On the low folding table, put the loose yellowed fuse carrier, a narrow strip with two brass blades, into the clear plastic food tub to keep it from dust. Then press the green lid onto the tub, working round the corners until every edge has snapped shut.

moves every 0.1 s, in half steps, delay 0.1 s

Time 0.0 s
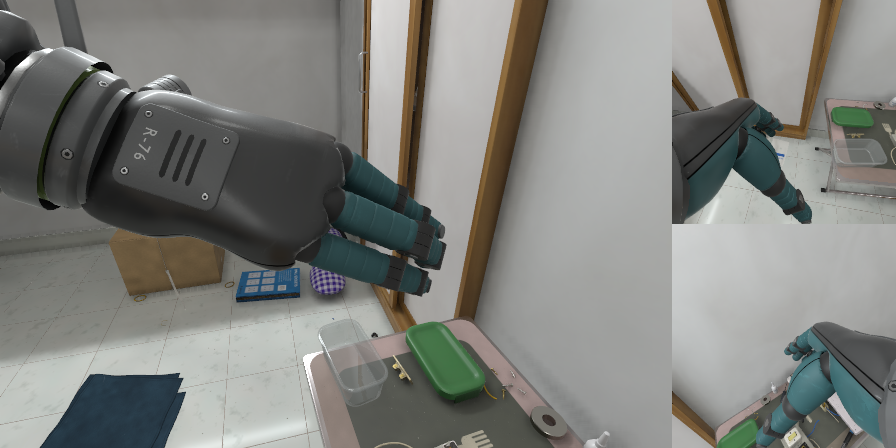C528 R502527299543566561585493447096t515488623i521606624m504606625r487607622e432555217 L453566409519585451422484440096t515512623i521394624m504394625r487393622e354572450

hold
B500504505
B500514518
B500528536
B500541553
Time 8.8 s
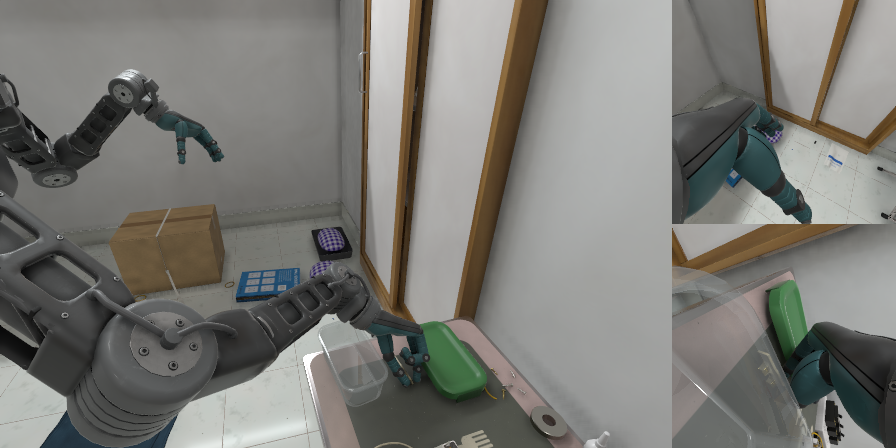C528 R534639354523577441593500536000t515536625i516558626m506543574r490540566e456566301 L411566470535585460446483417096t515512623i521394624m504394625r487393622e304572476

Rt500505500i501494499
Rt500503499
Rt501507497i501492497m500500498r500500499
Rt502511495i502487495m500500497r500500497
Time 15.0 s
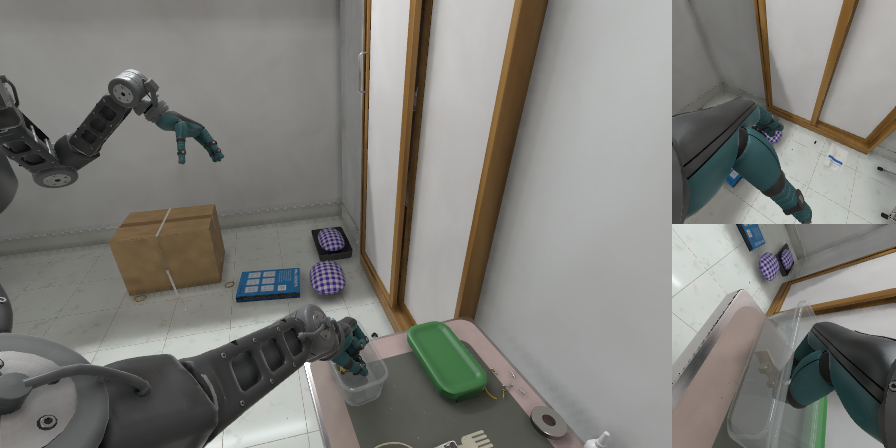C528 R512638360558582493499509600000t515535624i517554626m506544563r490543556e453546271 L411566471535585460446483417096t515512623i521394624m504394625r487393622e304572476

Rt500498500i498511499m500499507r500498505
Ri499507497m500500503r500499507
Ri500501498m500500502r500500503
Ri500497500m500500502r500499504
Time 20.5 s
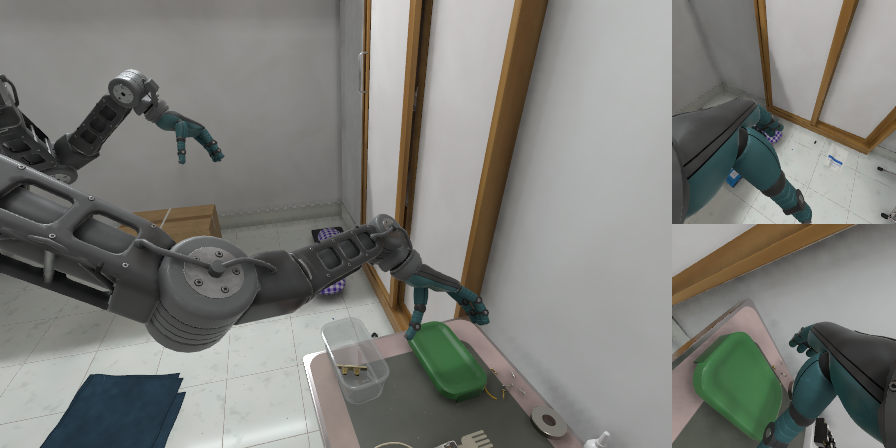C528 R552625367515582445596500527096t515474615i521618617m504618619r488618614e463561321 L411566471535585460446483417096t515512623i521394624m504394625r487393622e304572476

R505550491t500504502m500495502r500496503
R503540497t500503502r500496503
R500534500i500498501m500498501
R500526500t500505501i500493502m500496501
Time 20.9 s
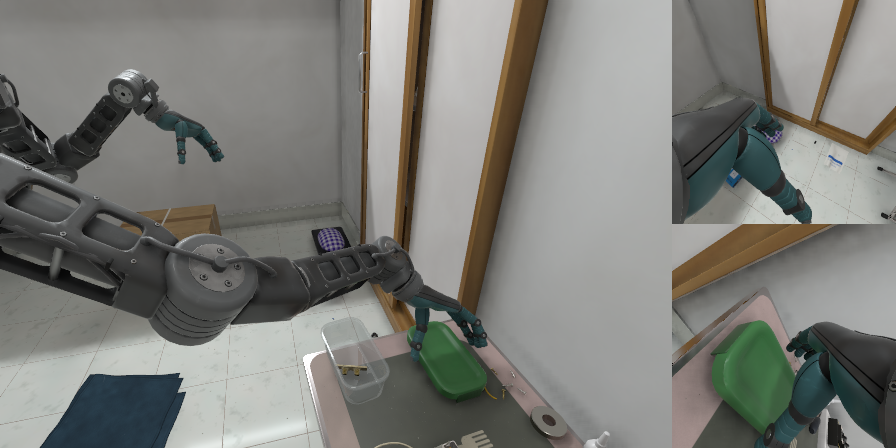C528 R553635365515582445596500527096t515480619i521611621m504612622r488613618e461562326 L411566470535585460446483417096t515512623i521394624m504394625r487393622e304572476

Rt500499500i500501500m500500501
Rt500500501i500502499m500501500
R500498500
Rt500501500
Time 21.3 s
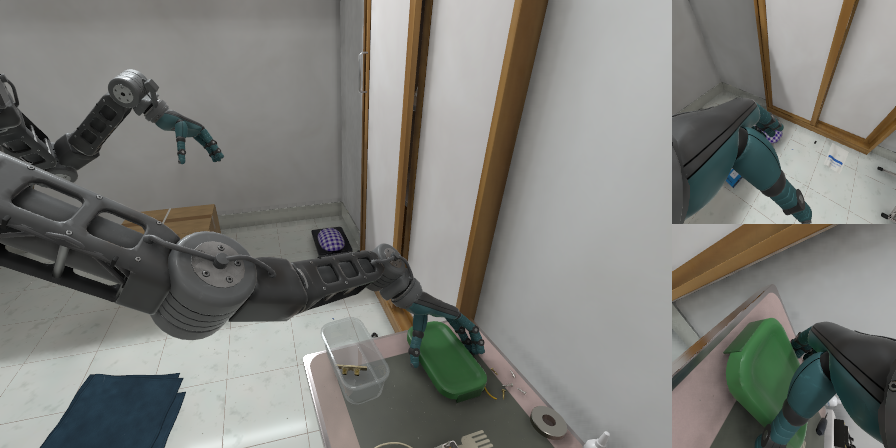C528 R553639365515582445596500527096t515481620i521610622m504611623r488612619e461563328 L411566471535585460446483417096t515512623i521394624m504394625r487393622e304572476

Rt500501501i500495503m500491503r500492503
Rt502512504i500487504m500487502r499487504
Rt502513504i500487504m500487502r500487503
Rt502509502i501491502m500487500r500492501
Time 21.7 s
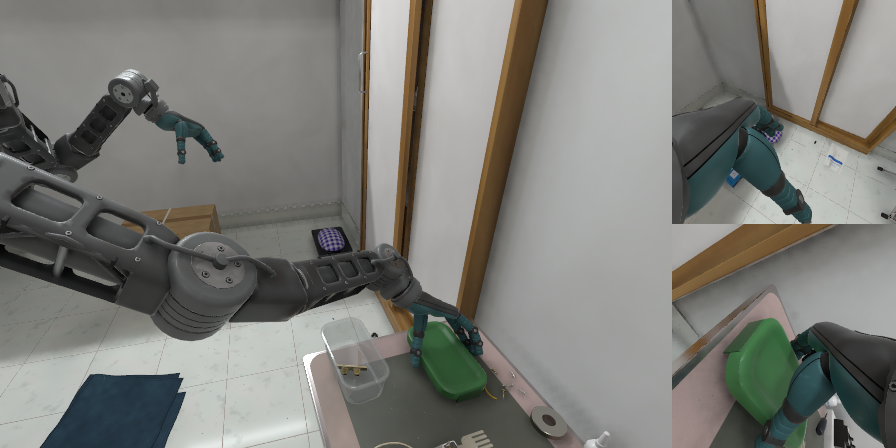C528 R553639365515582445596500527096t515483621i521606624m504603625r487605622e461563327 L411566471535585460446483417096t515512623i521394624m504394625r487393622e304572476

Rt501503501i501487503m500487500r500495500
Rt500502500i501487502m500487499r500495500
Ri501487502m500487499r500496499
Ri500488501m500487499r500496499
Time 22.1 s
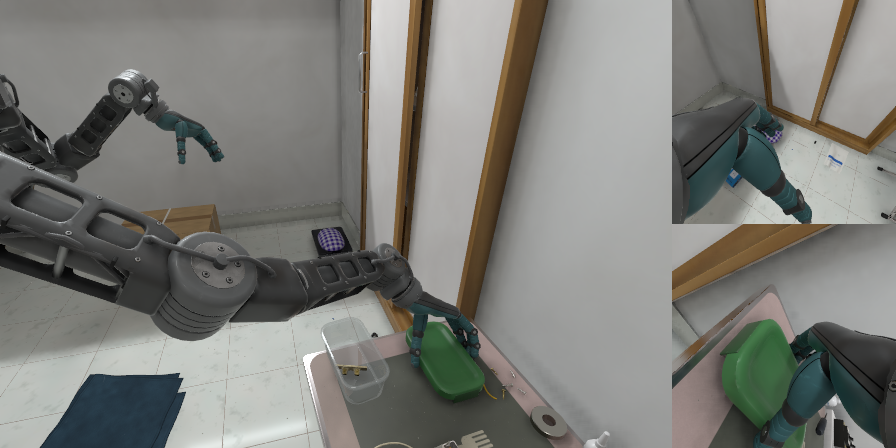C528 R553639365515582445596500527096t517483621i522596626m504594625r487595623e461563327 L411566470535585460446483417096t515512623i521394624m504394625r487393622e304572476

Ri499488501
hold
hold
R500484500
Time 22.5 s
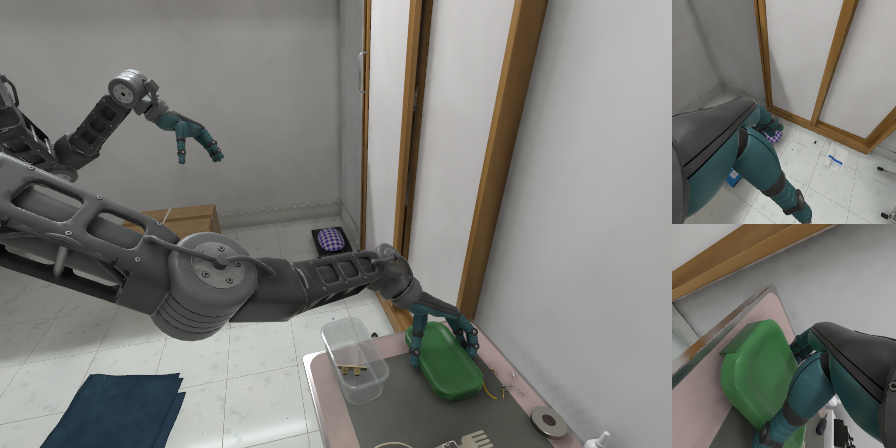C528 R553639365515582445596500527095t518483621i521593626m504592625r487592622e461563327 L411566471535585460446483417096t515512623i521394624m504394625r487393622e304572476

R496464499
R486438498499498499500
R473422497
R455416497500496500500
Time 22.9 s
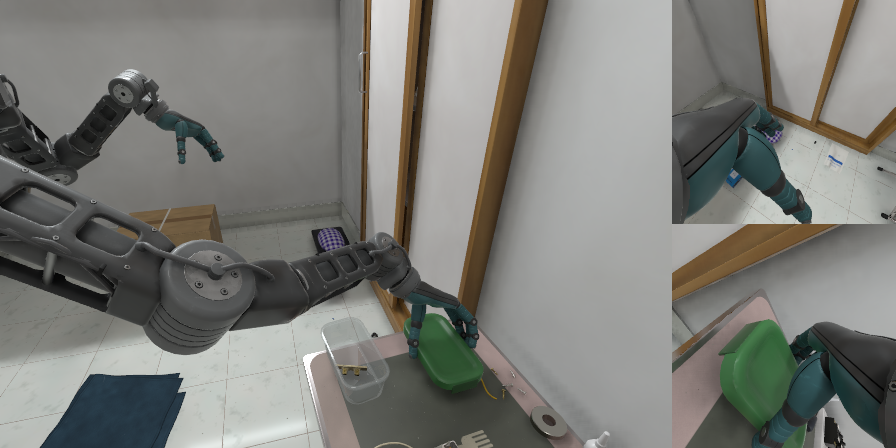C528 R551630365516582445596500528095t518483621i521593626m504592625r487592622e462562322 L411566471535585460446483417096t515512623i521394624m504394625r487393622e304572476

R437422495500496503500e503484419
R418440493499494501500
R403462491499496501500
R395484491500496503500
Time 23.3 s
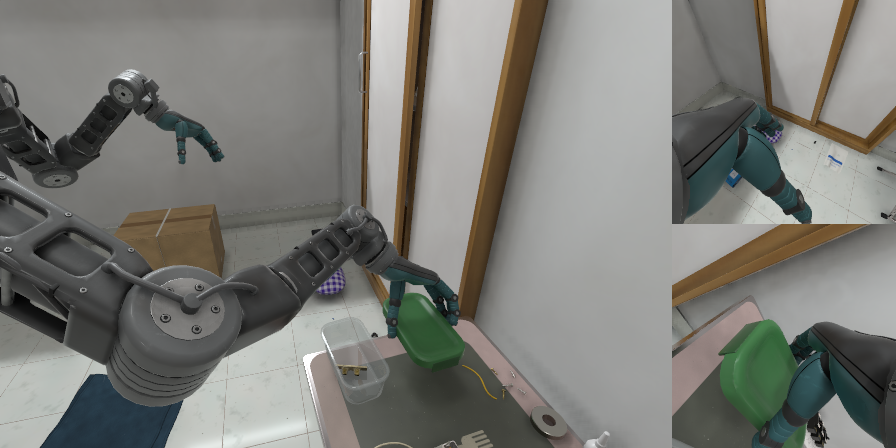C528 R538616364519582445595499531095t518483621i521593626m504592625r487592622e462560306 L412566470535585460446483417096t515512623i521394624m504394625r487393622e304572476

R392498491500496503500
R393504493
R402504492499498501500
R423504495499498501500e489498474
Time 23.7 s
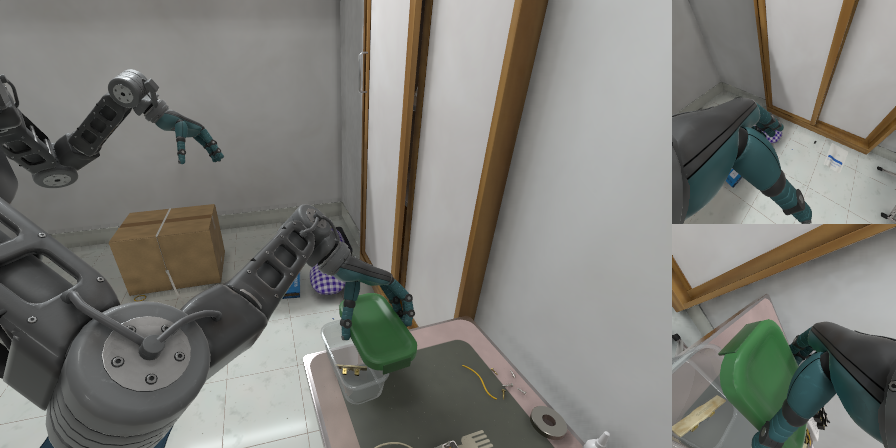C528 R517615362520582446594500534095t518483621i521593626m504592625r487592622e458561295 L411566470535585460446483417096t515512623i521394624m504394625r487393622e304572476

R446504497
R473500497500500500500
hold
hold
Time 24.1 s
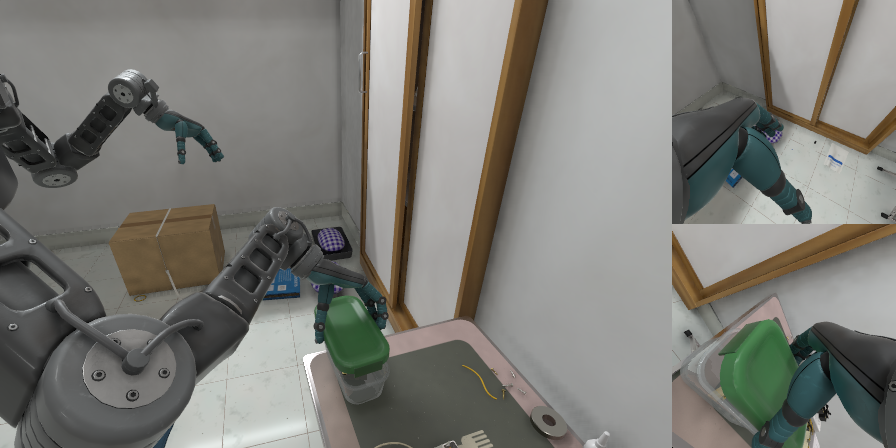C528 R507615362520582446594500535095t518483621i521593626m504592625r487592622e456561291 L411566471535585460446483417096t515512623i521394624m504394625r487393622e304572476

hold
R511514502503500511500
R521526503507498519500
R520532502507498519500
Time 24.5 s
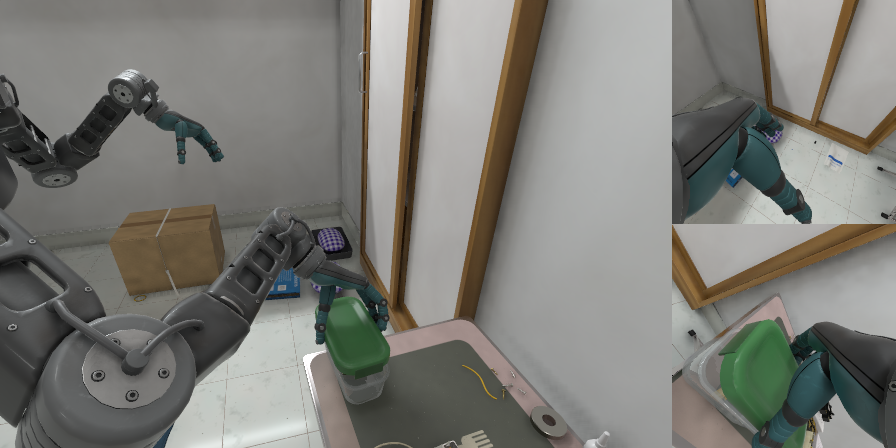C528 R508617362516583447594504535095t518483621i521593626m504592625r487592622e456561291 L411566471535585460446483417096t515512623i521394624m504394625r487393622e304572476

R510530501504498514500
R501526501
R500522500500500503500
R500514500
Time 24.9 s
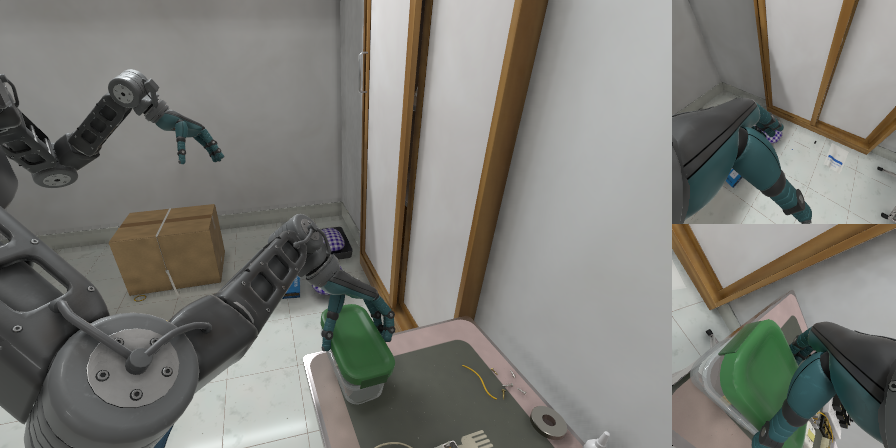C528 R510623362510585449593511536095t518483621i521593626m504592625r487592622e456562292 L411566470535585460446483417096t515512623i521394624m504394625r487393622e304572476

R500510500
R499504499
R494502500
R492500500
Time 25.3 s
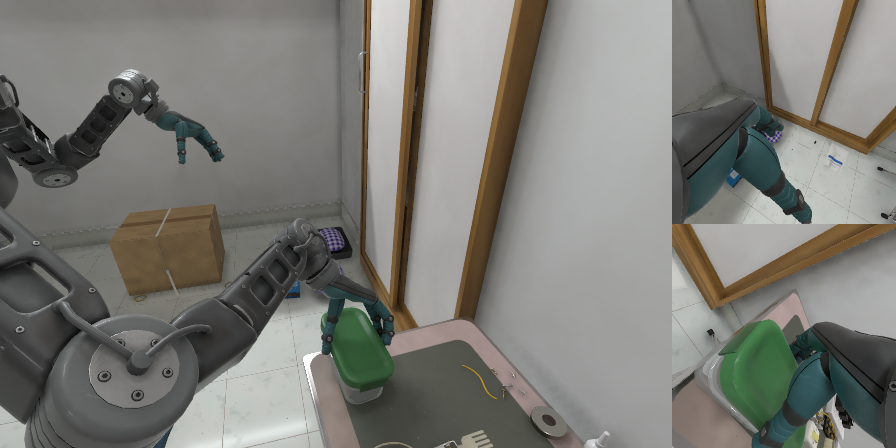C528 R510625362509586449593511536095t518483621i521593626m504592625r487592622e456562292 L411566470535585460446483417096t515512623i521394624m504394625r487393622e304572476

R492502500
R494504500501500496500
R496508502500500492500
R496512502498500490500
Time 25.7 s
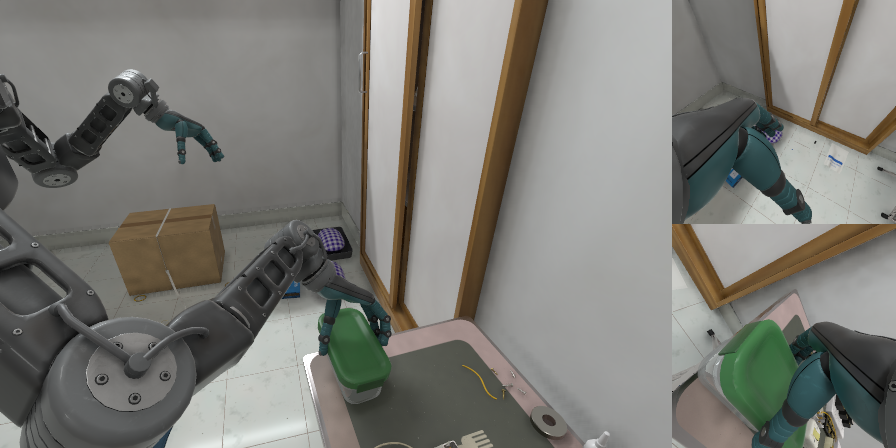C528 R509625362511586449593509536095t518483621i521593626m504592625r487592622e455563292 L411566471535585460446483417096t515512623i521394624m504394625r487393622e304572476

R496514502497500489500
R497514500498500487500
R497514500498500487500
hold
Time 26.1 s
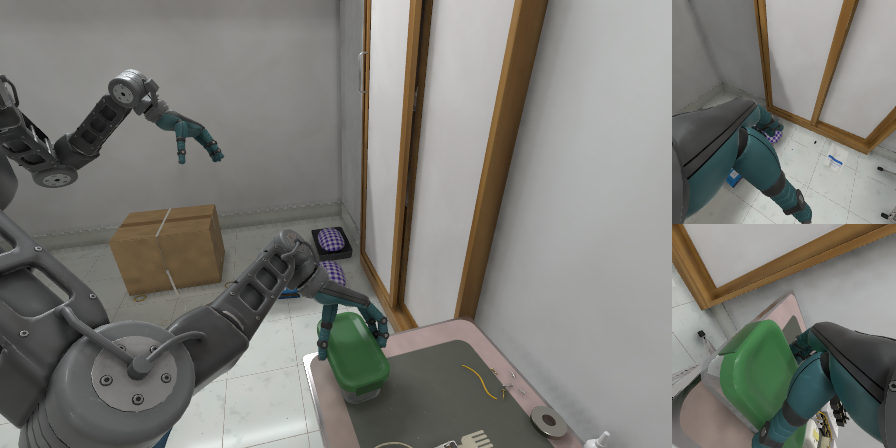C528 R508628362518583448593502536095t518483621i521593626m504592625r487592622e454564292 L411566471535585460446483417096t515512623i521394624m504394625r487393622e304572476

hold
hold
R500512500
R500518500
R499522499
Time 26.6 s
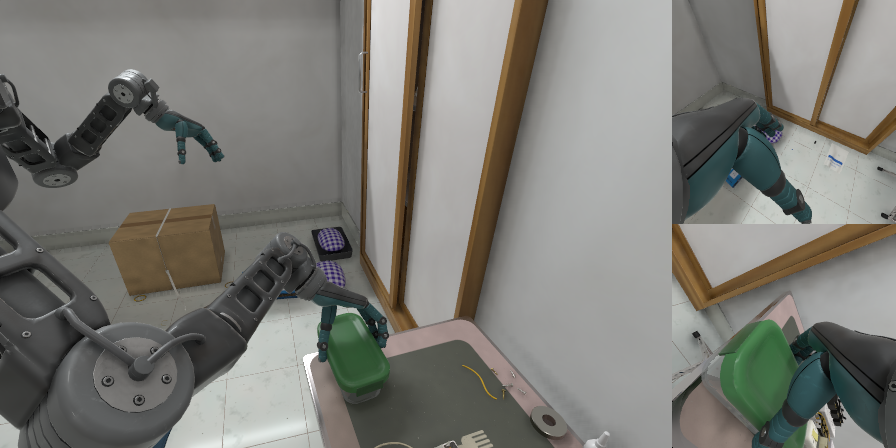C528 R509628362520583448593500536095t518482621i521593626m503592625r487592622e453565293 L411566470535585460446483417096t515512623i521394624m504394625r487393622e304572476

R499524499
R497524497r501499500
R497520497
R497510494t503506503r502498500
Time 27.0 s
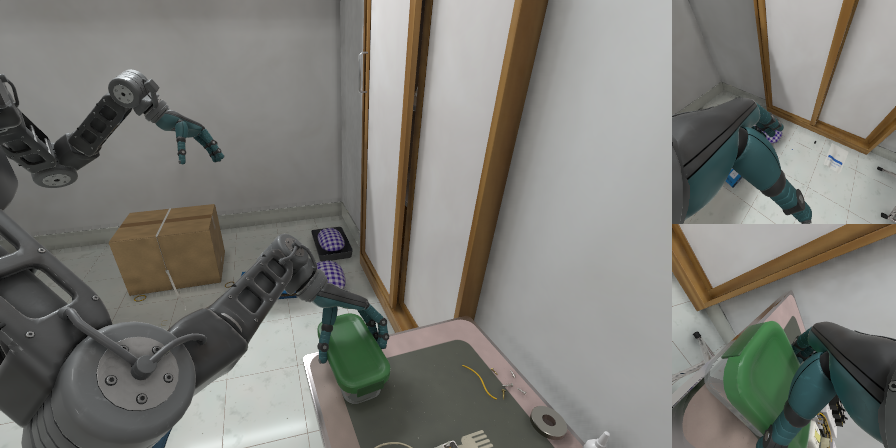C528 R509629363520583448594500535095t513481620i520591626m502591625r487592621e453566294 L412566470535585460446483417096t515512623i521394624m504394625r487393622e304572476

R497500494r501497501
R497500494
hold
R497504497
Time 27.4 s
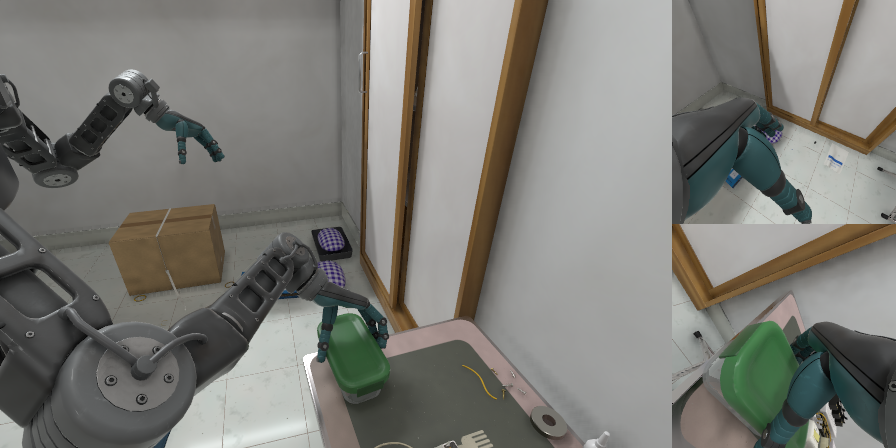C528 R509629363519583448593501536096t515477619i521591626m503591625r489591622e453566293 L412566471535585460446484417096t515512623i521394624m504394625r487393622e304572476

hold
hold
Rt500497499i500501501m500513500r500508500
Rt500495497i500510498r500513498
Rt500493496i500513497m500513499r500513498
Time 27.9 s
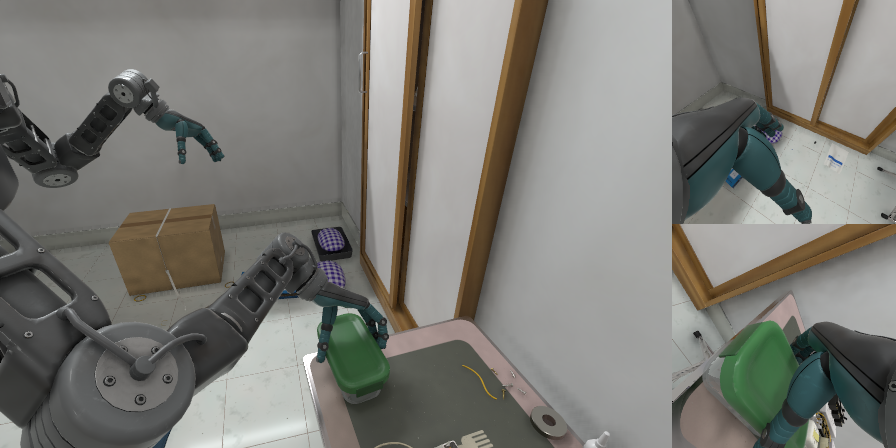C528 R509629362519583447593501536096t515478619i521592626m503592625r489592622e453565293 L412566471535585460446484417096t515512623i521394624m504394625r487393622e304572476

Rt501492496i501513497m500513498r500513497
Rt501497499i501507499r499509498
Rt500501501i500504499r499507498
Ri500505497m500504500r499505499
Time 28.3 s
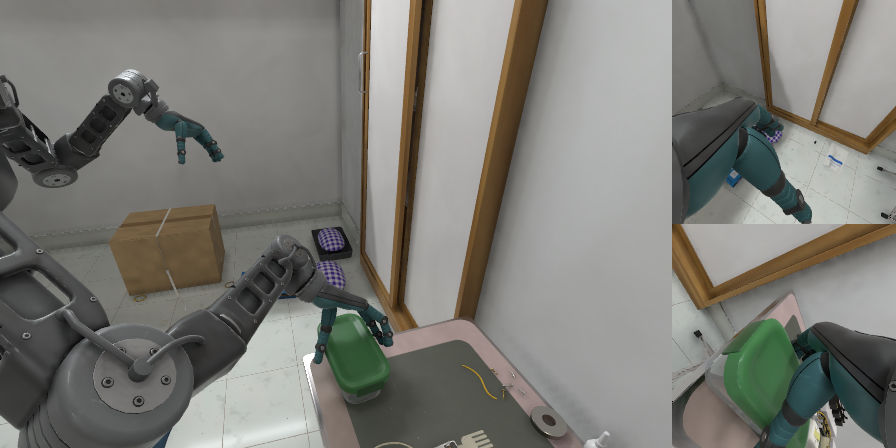C528 R508629362519583447593501536096t516475618i522608623m503611624r488610619e453566293 L411566470535585460446483417096t515512623i521394624m504394625r487393622e304572476

Rt499496498i500508496r499504499
Rt500494497i500508496r499504499
Rt500493496i500506497r500504499
Rt501493496i500503499
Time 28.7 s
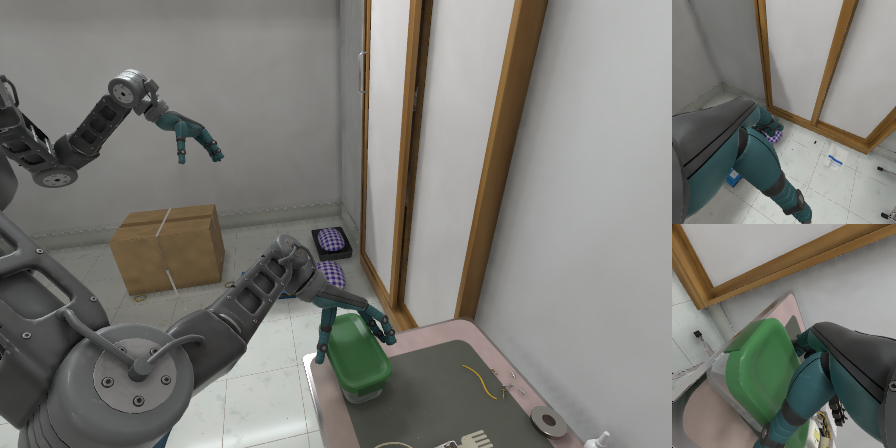C528 R508629362519583448593501536096t516477619i522613621m503615624r487615618e453566293 L411566470535585460446483417096t515512623i521394624m504394625r487393622e304572476

Ri500499501r500501500
Rt501502501i500498501
R500492500t500505502m501500500
R500478500t500505503
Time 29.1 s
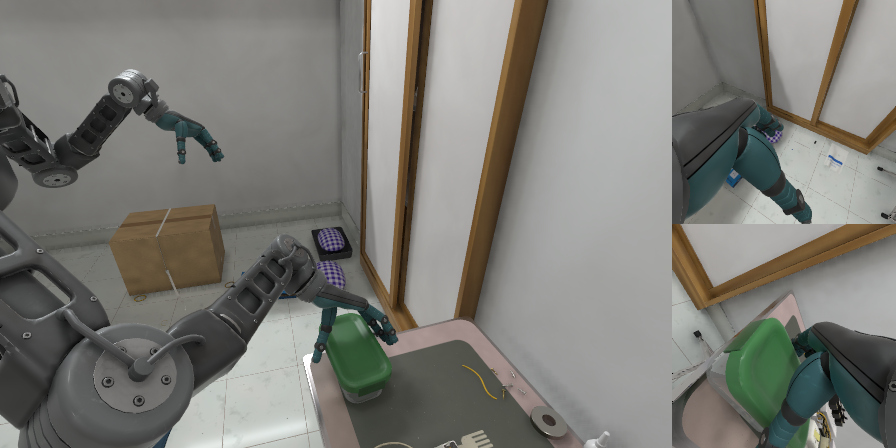C528 R509629362520583448593501536096t517471615i522614621m503615624r487618618e453566293 L411566471535585460446483417096t515512623i521394624m504394625r487393622e304572476

R499458501499500499500
R499442501498502496500
R494436503498504487500e512484495
R488446505496504480500r499500500
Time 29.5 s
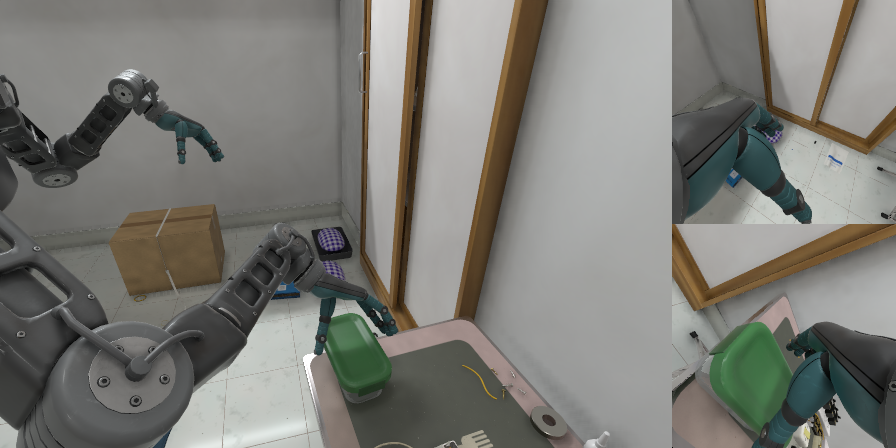C528 R508622362520582447593500536096t517477619i522613621m504615624r487618618e454564292 L411566470535585460446483417096t515512623i521394624m504394625r487393622e304572476

R483462506496504480500
R486476506496504483500
R492486503497502489500
hold
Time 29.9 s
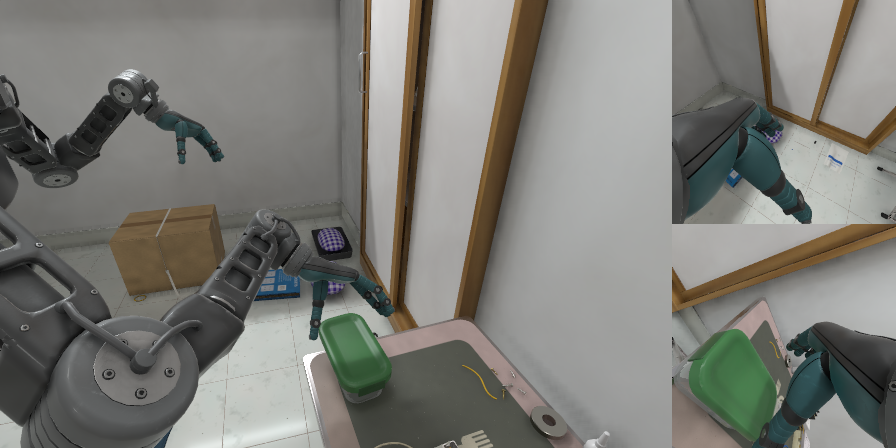C528 R506613363529578445594488533096t517477619i522613621m504615624r486618618e455563292 L411566470535585460446483417096t515512623i521394624m504394625r487393622e304572476

R500498500
hold
hold
hold
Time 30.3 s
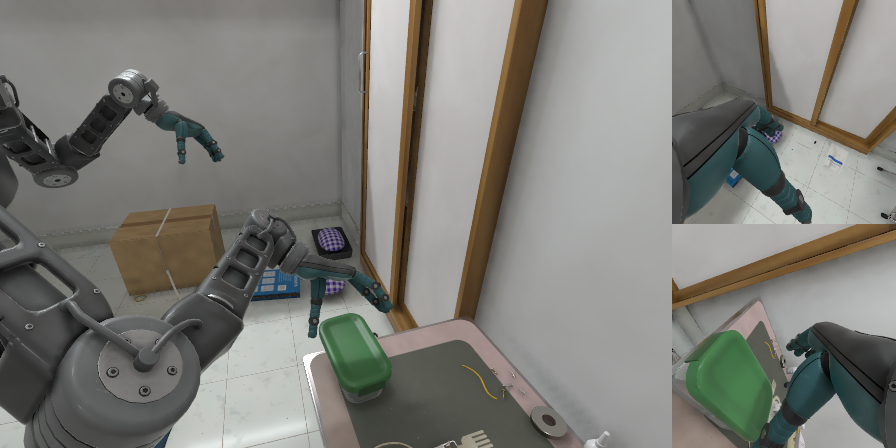C528 R506612363531577444593487533096t517476618i522613621m504615624r486618618e455563293 L411566470535585460446483417096t515512623i521394624m504394625r487393622e304572476

Rt511507503i501505497m500503500
Rt545538502i502516490m500509497r500505497
Rt561572486i504524482m500522492r498514492
Rt543596464i504524481m500527487r497522484
Rt499590456m500526483r497515489
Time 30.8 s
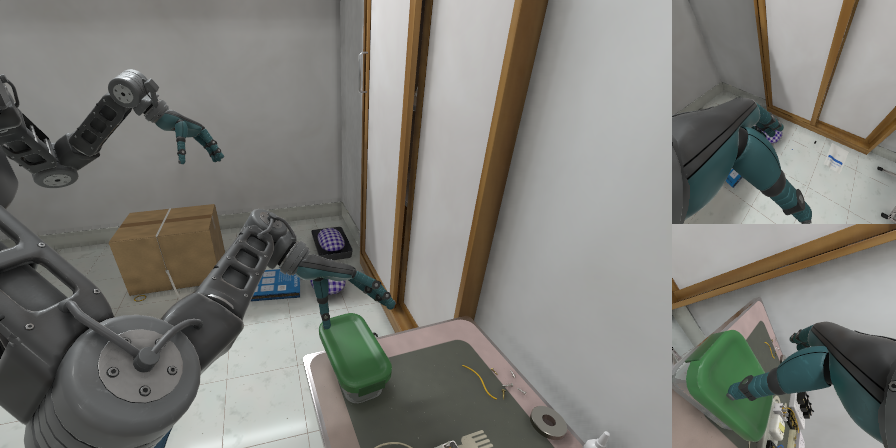C528 R506612363531577444593487533089t574527614i524630611m504632618r485628612e455563293 L411566470535585460446483417096t515512623i521394624m504394625r487393622e304572476

Rt479557470m500514489r498510491
Rt478525488i500503496m500506494r499506493
Rt490504500i497494506m500497503r500503497
Rt494488509i491464523m499453521r501480514
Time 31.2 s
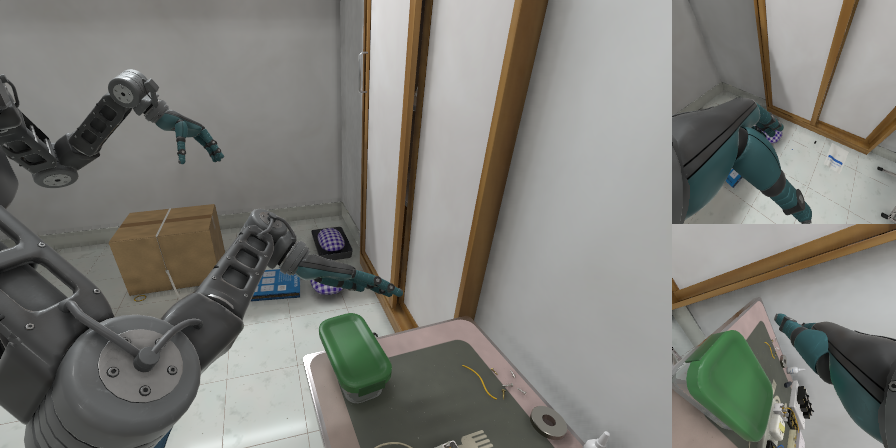C528 R506612364531577444593487533030t561601576i526639602m504651605r482643599e455563293 L411566470535585460446483417096t515512623i521394624m504394625r487393622e304572476

Rt489473512i491431525m500408505r504427517
Rt478461507i496422514m502405466r507403482
Rt468459496i499448501m503444453r506427453
Rt476470493r504471454
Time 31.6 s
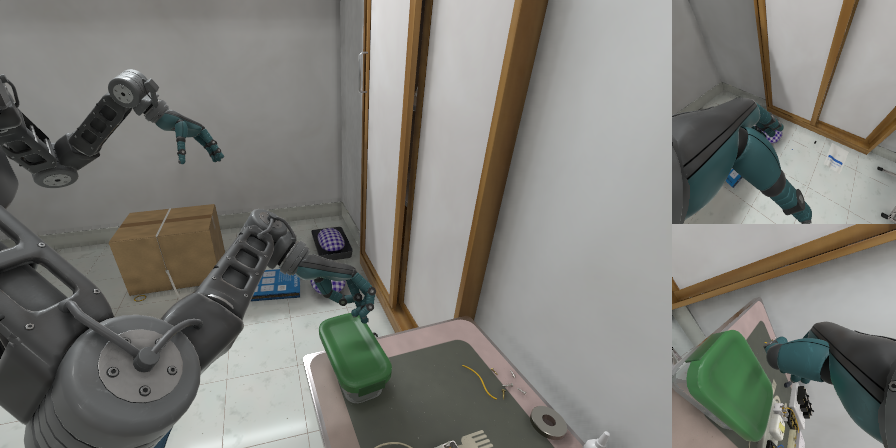C528 R506612363531577444593487533000t542569588i517564628m505549596r488552601e455563293 L411566470535585460446483417096t515512623i521394624m504394625r487393622e304572476

Rt487484495
Ri501496499m501500494r500500493
R497502503t498498499r500500497
R483516519t498498499m500500497
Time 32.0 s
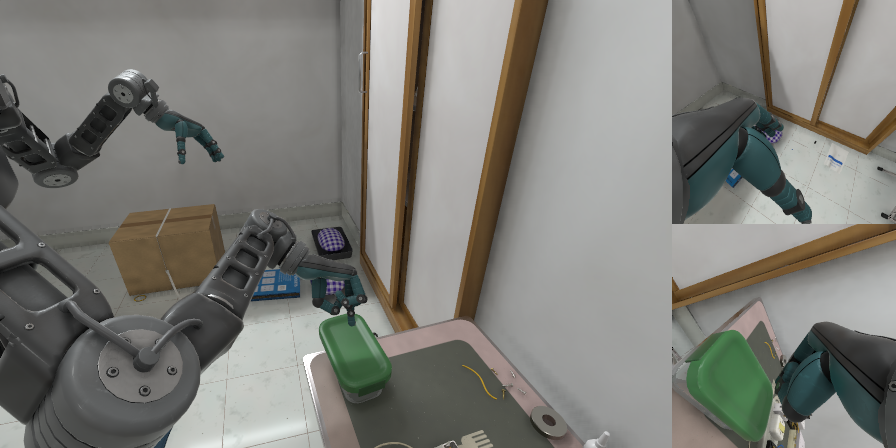C528 R506612363531577444593487533000t524546582i517550625m506543576r490540567e455563293 L411566470535585460446483417096t515512623i521394624m504394625r487393622e304572476

R466530537501500499500
R457538550t499500498
R459538549t499500499
R472536531
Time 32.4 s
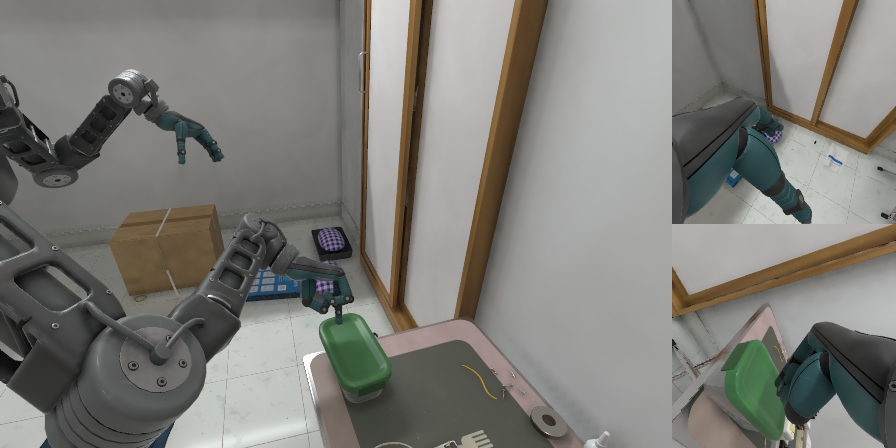C528 R499618371531577444593486533000t522544581i517548625m506543575r490540566e454568298 L411566471535585460446483417096t515512623i521394624m504394625r487393622e304572476

R491534510
R500530500
R501526499
hold
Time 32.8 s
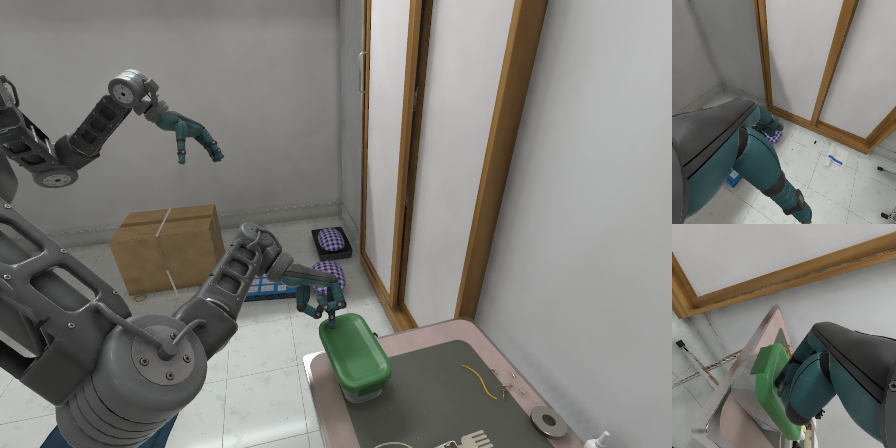C528 R497624373531577444593486533000t521544581i517547624m506543575r490540566e451572303 L411566470535585460446483417096t515512623i521394624m504394625r487393622e304572476

hold
R494504497
R494494497i499503501
R499482499e508488497
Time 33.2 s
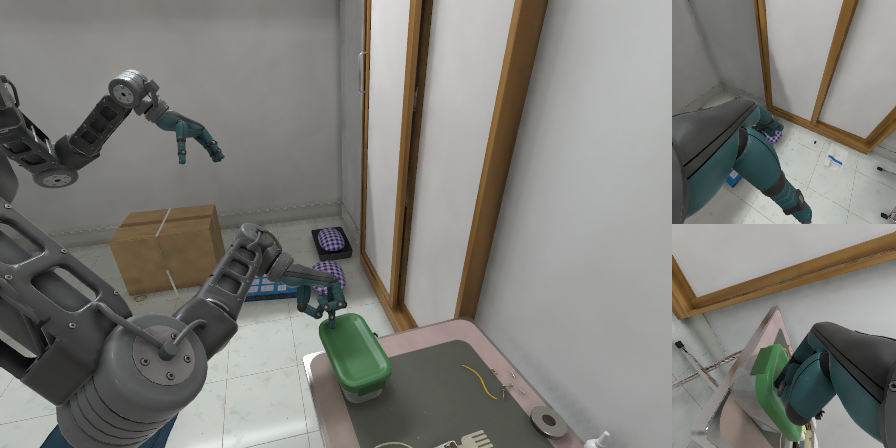C528 R497624373532577444593486533000t521544581i517548625m506543575r490540566e451572303 L412566470535585460446483417096t515512623i521394624m504394625r487393622e304572476

R509472502
R548478516
R578494527i500499500
R565510524
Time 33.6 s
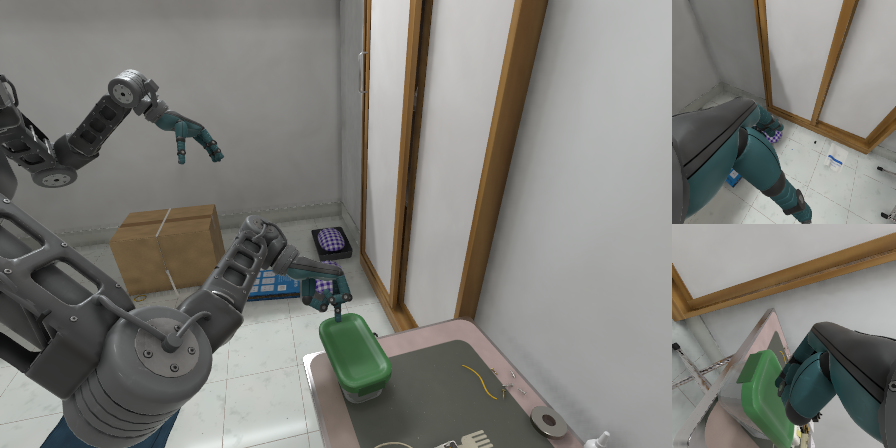C528 R502620375531577444593486533000t521544581i517549625m506543575r490540566e453570303 L411566470535585460446483417096t515512623i521394624m504394625r487393622e304572476

R529522513
R500530500
R491528495
R494516497
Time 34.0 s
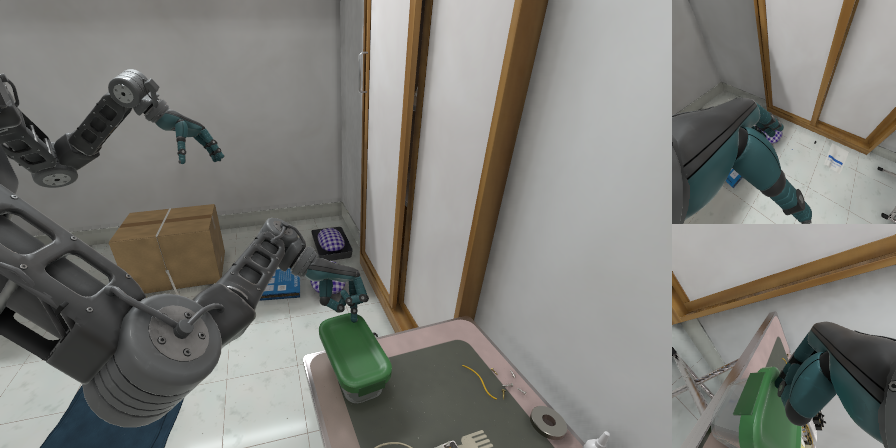C528 R508624378531577444593486533000t521544581i517548625m506543575r490540566e454570308 L411566471535585460446483417096t515512623i521394624m504394625r487393622e304572476

R496512499
R497504497
R497494497
R499482499
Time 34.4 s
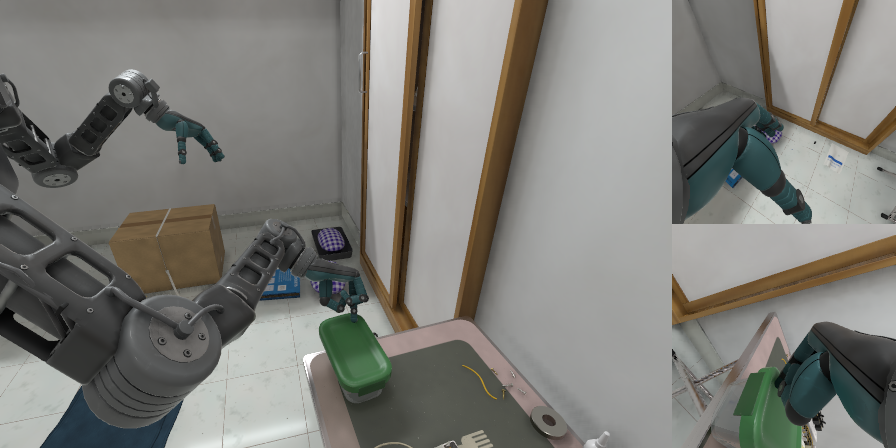C528 R508624378532577444593486533000t521544581i517548624m506543575r490540566e453571308 L412566471535585460446483417096t515512623i521394624m504394625r487393622e304572476

R504472493
R515474465e512480465
R528484431e510470439
R531494409e505466423
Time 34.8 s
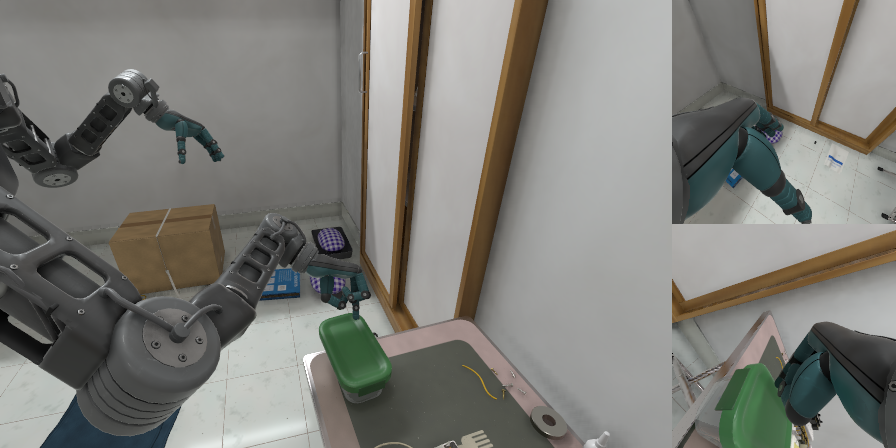C528 R510619374531577445593486533000t521544581i517548625m506543575r490540566e455569305 L411566471535585460446484417096t515512623i521394624m504394625r487393622e304572476

R532498405e499466424
R529506408e495466428
R530508416e494466438
R520520445
